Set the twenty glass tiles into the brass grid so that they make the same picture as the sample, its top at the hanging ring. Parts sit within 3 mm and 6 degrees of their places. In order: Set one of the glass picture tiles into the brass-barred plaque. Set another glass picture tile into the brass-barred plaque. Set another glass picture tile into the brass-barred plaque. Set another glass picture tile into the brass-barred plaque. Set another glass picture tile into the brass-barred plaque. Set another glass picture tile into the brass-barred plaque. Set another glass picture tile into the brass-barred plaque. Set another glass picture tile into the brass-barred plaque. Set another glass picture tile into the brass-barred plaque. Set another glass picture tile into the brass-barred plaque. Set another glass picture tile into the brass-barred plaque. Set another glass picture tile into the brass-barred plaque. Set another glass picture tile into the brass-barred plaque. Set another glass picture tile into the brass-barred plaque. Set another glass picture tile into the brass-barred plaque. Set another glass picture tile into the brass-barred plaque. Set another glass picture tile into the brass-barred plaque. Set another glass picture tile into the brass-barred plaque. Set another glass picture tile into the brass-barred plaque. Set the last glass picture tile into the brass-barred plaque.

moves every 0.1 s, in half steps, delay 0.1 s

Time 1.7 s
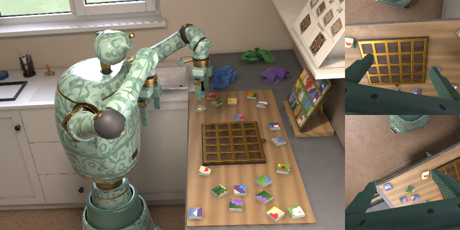C529 R464692594500600500530500595110e439659529 L514710668501600501530499595110e503668737

hold
B501500501
B504502502
R500500500 L500500500 B507503505
B511505507
B514506510
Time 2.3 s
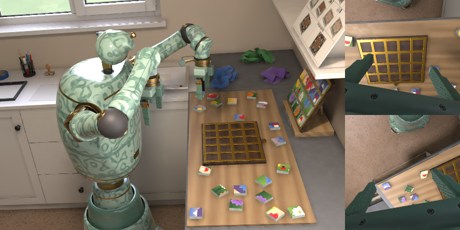C529 R466692594500600500530500596110e442659530 L515710669501600501530499596110e504668738

B517508512
B519509513
B522510515
B524510516
B525511517
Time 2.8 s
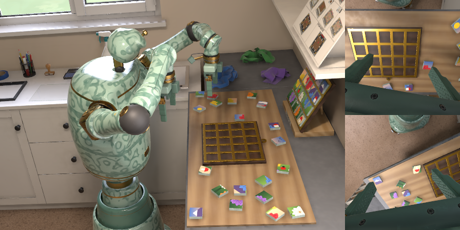C529 R481692600500600500524500597110e458659533 L526710677501600501524499597110e510668744

B525512517
B525512518
B525511518
B525511517
B524511516
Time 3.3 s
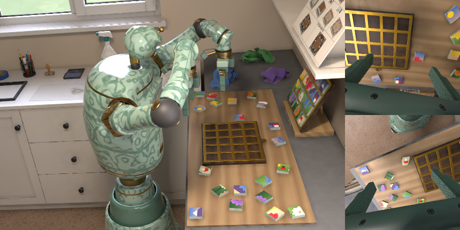C529 R500692607500600500518500598110e481659539 L540710687500600501518499598110e519668754

B522510515
B520509514
B517507512
B514506509
B511505507
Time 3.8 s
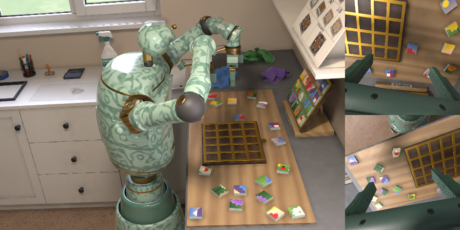C529 R514692614500600500513500599110e500659545 L550710696500600501513499599110e525668762

B508503505
B504502503
hold
hold
hold
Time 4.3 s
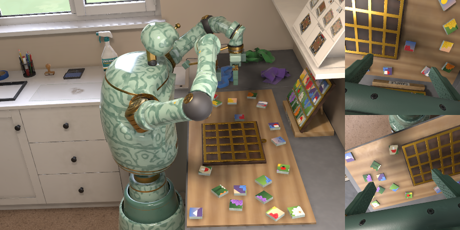C529 R517692616500600500511500599110e506659548 L552710698500600501511499599110e528668764

hold
hold
R504508493500504500460 L499506502500500500460
R513520482500508500460 L501514503500500500460
R525538466500514500460 L504526505500500500474
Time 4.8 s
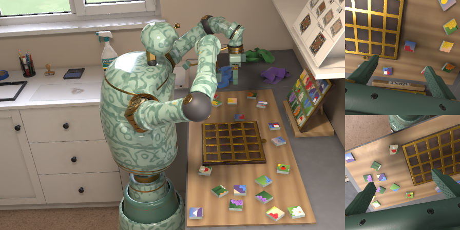C529 R518694615500600500514500599110e505660547 L552711698500600501511499599075e528668764

R536556452500520500500 L505538508
R546570439500526500500 L505550510500498500500
R551578431498528499500 L504556512
R553582427498530499474 L506558513
R555584428498530499500 L507558511498498499500
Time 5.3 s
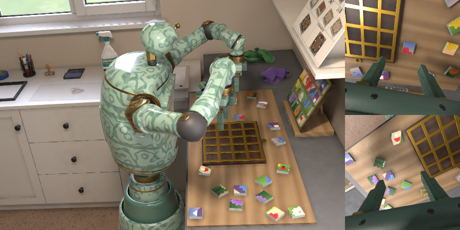C529 R530711600499600500535500594064e500671537 L554724701500600501511499599064e528676767

R556584426498530499500 L507558511
R556584426499532497500 L506558513500498500500
R555582428499532497500 L506558513
R555582428498530499500 L506558513
R555584428498530499500 L506558513
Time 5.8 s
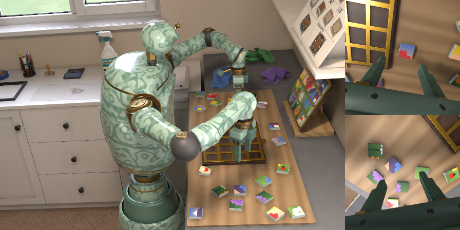C529 R546735580499600501561500580064e494684530 L556741704500600501509499600064e527686770

R555582428498530499500 L507558511498498499500
R549572434498528496500 L505552510
R540562445498524496500 L504544509500498500500
R530544462498516499500 L503530507
R521526477500510500500 L501518503
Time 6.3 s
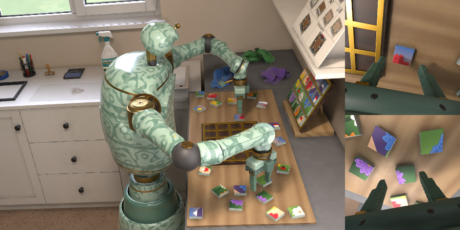C529 R559755563500600500579500562064e495694530 L557755707500600500508500600064e526694772

R511510490 L499508502
R502502497499502497500
hold
hold
hold
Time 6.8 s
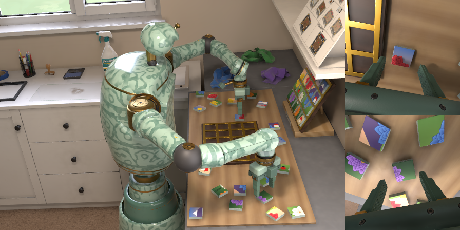C529 R562757561500600500581500559064e496695531 L557757708500600500508500600064e526696772

R499498502
R499496502
R499496502
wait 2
L497516501
L497534501
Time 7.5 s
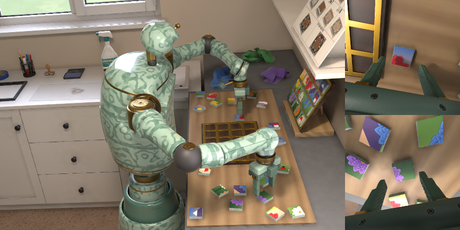C529 R562757562500600500581500559064e496695531 L557757708500600500508500600064e526696772

L497540501
L498536499
L498524499
L498512499
L500504500
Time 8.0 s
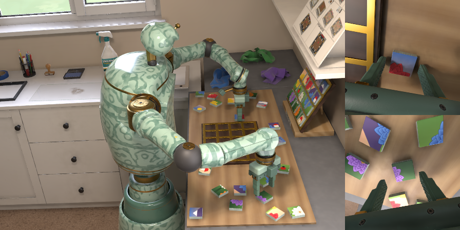C529 R562757562500600500581500559064e496695531 L557765708500600500508500600064e526700771

hold
hold
L497498501500500500479
hold
hold
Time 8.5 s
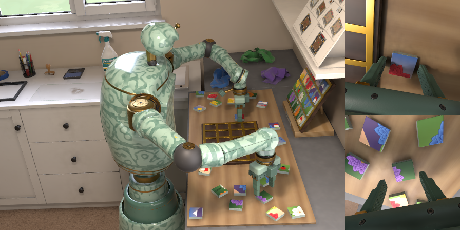C529 R562757562500600500581500559064e496695531 L557766707500600500508500600063e526701771

L500500500
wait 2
L500484500
L500468500500502500500
L499458495500510500500
L500456488500522500500
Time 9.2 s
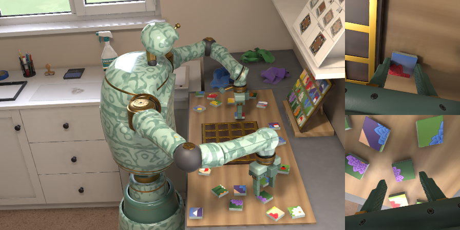C529 R562757562500600500581500559064e496695531 L557762707500600500509500600046e526699771

L503462476500540500500
L505470465501560498500
L505484454499576497500
L505494449498584499500
L506498448500588500500e529524457
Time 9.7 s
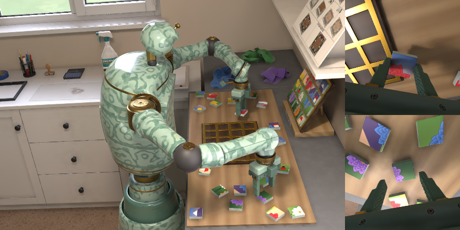C529 R562757562500600500581500559064e496695531 L558755700501600500552500586046e531696766

L506500448500590500500
L506500448498590499500
L506498448498590499500
L505498449499588497500
L505498449499588497500
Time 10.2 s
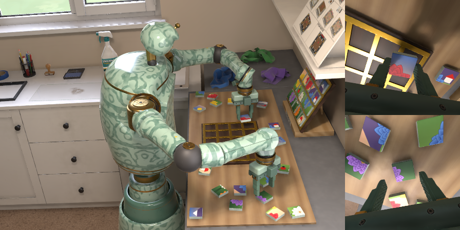C529 R562757562500600500581500559064e496695531 L561754685500600500599500517046e538702754

L504500447498590499500
L504500447498590499500e515530448
L505498449499588497500e511530446
L507498450499588497500
L506500448498590499500
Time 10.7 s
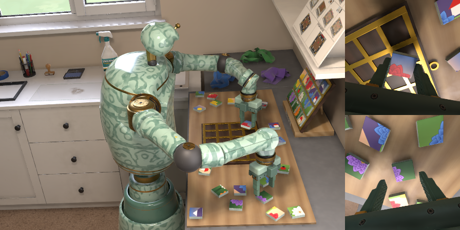C529 R562757562500600500581500559064e496695531 L563754669500600500572500430046e543709739

L505504449498588499500
L505506454499580497500
L505506461499568497500
L502506473498548499500e496526467
L500504484498528499500
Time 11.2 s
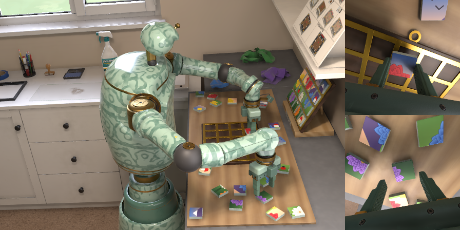C529 R562757562500600500581500559064e496695531 L565756657500600500506500400046e544715725

L500502493498514499500
hold
hold
hold
hold
R499516506 L500510500
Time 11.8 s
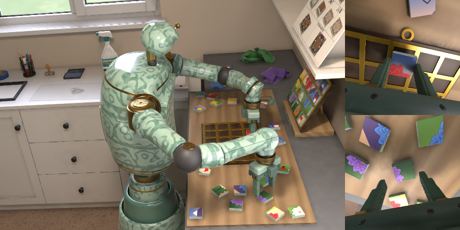C529 R562757562500600500581500559064e496695531 L565757655500600500497500400046e544718722

R501532510 L500520500
R502536508 L500524500
R500534504 L499522502
R499522502 L497516501
R498510499500502500479 L498510499
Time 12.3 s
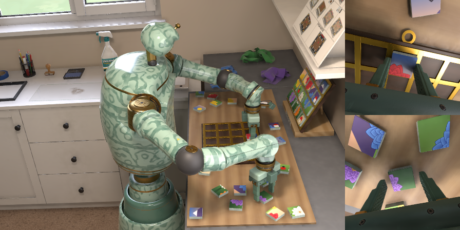C529 R562765563500600500581500559064e497698532 L565762656500600500497500400046e542722722

R500502500 L500506500
L499504502500500500503
R499500502
hold
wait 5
R500486500 L497482501
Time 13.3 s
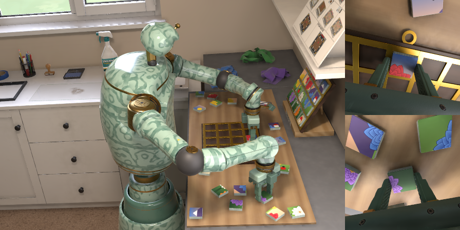C529 R562766563500600500581500559046e497699532 L565764656500600500497500400049e542723722

R499468502 L497466501
R494456513500496500500 L498458508500498500500
R489456530500492500500 L493460519500494500515
R481464559500488500500 L487472541500488500500
R474476585500484500500 L481490563500482500500
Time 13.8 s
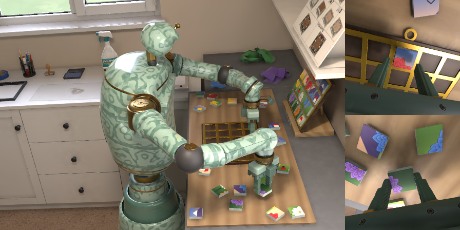C529 R561758566500600500579500561046e497696531 L564756657500600499499499400049e544717725

R468486607500478500500 L474498589501474503500
R463494620500474500500 L468500607501468503500e471496606
R460498625500474500500 L464500614502466501500e459496611
R458498624502474501500 L463500615502466501500
R460498625502474501500 L465500617502466501500
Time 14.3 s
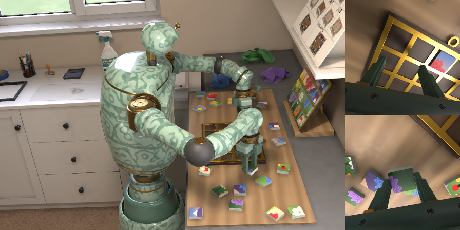C529 R551755595500600499565500576046e506695538 L557754682500600499524499403064e538714750

R460500625502474501500 L465500617502466501500
R460500625502474501500e561514577 L465500617502466501500
R460498625501474498500e559514587 L465502617501466503500
R459498627501472498500e557510600 L465500617501466503500
R460500625502472501500 L465500617500466500500
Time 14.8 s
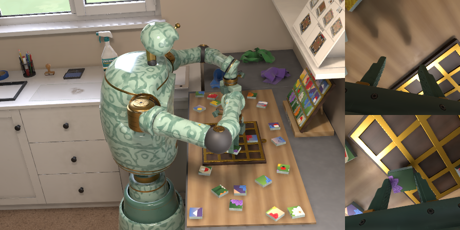C529 R541755625500600500546500589046e523697558 L547754710500600499551499414064e516709778

R460500625502474501500 L466500615501466498500
R460498625502474501500 L466500615502466501500
R461500623502474501500 L466500615502468501500
R460502621501474498500e511508621 L467502613502468501500
R463504611501476498500 L469504602502470501500
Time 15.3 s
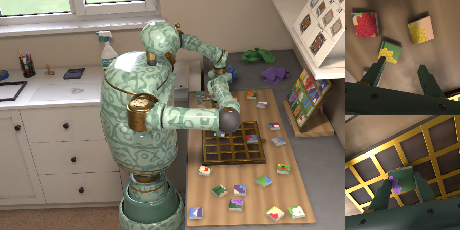C529 R529755659500600500522501598046e533697591 L537755741500600499576500435064e484692794

R470504596502480501500 L472506588500474500500
R480504568502486501500 L481506563501482498500
R489502538503492499500 L487504537503490499500
R495500516 L493502515502494501500
R500500504 L498500503
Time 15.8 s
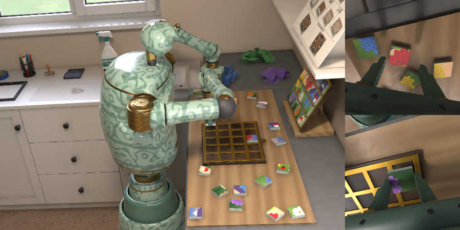C529 R520756684500600499504501600046e532698613 L530756765500600499589499454064e467680795

hold
hold
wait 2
R501500498
R500500496 L499498497
hold
